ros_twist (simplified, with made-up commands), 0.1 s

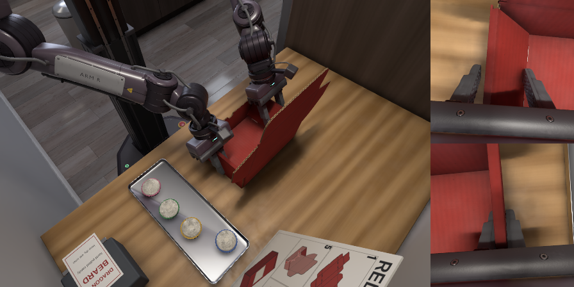R 498 -49 821, 44 0 -90, 1 -100 1, 9. L 494 165 847, 45 1 -89, 2 -100 0, 55. Base. Camera 743 -278 1448, -42 36 -84, 69 72 -4

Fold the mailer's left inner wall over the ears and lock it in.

right_twist: {linear: {x: 0.000, y: 0.000, z: 0.000}, angular: {x: 0.00, y: 0.00, z: 0.00}}
right_gripper: {position: 0.008}
left_twist: {linear: {x: -0.001, y: 0.024, z: -0.047}, angular: {x: 0.00, y: 0.00, z: 0.00}}
left_gripper: {position: 0.054}
cmd_vel: {linear: {x: 0.000, y: 0.000}, angular: {z: 0.00}}
